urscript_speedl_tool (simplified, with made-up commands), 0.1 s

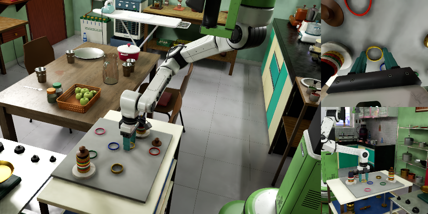R -72 791 974, 0 100 0, -31 0 -95, 48. Base. Camera 817, 4 52 85, 100 -8 0

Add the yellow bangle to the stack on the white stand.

speedl(in_tool([0.003, -0.003, -0.033, 0.00, 0.00, 0.00]), a=5)
rq_move(133)
set_base([0.000, 0.000, 0.00])
